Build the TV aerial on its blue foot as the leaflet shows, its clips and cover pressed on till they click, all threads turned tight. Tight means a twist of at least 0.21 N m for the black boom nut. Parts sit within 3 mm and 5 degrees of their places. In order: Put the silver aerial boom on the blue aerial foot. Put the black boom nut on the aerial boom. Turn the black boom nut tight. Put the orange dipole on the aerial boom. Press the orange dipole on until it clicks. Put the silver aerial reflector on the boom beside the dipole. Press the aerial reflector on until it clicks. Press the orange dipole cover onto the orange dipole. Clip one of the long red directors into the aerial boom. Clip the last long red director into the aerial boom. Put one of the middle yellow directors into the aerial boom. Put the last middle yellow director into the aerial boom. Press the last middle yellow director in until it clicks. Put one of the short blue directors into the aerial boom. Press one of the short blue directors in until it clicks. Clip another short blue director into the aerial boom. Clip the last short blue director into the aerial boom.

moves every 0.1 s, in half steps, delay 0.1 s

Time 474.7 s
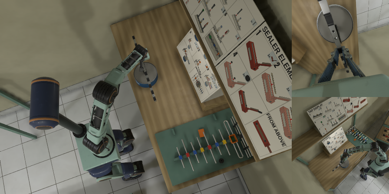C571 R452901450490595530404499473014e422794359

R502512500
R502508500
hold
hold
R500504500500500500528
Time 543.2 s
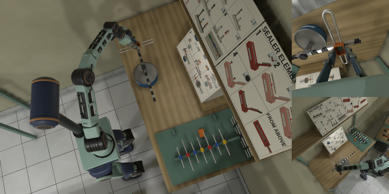C571 R444897476537593509473501596035e387815388

R498490500502500502509
hold
hold
R496496498
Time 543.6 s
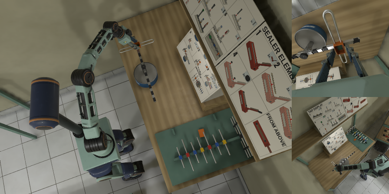C571 R443895476536593510473500596044e387815388

R490480495500500502500
R491468491
R499470484500500502500
R514476471500502502500
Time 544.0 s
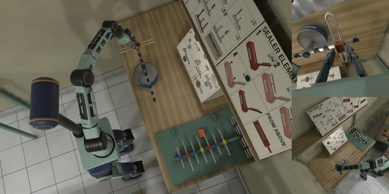C571 R442890475535593510473500596044e387811385

R529480458500504500500
R546484443502508500500
R559488427504514498500
R571492418504518498500e504462462
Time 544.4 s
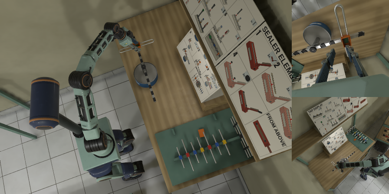C571 R450886465535593510478498597044e388803378

R569496420504518498500e506468468
R573500420504520498500e512472469
R575500419506522498500e514474469
R573502420508522499500
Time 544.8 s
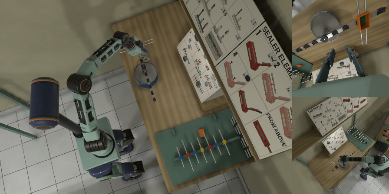C571 R466886447538592508492494599044e390796371

R573502420506522496500
R575504419506524496500
R575506421508526497500
R575506423510526497500
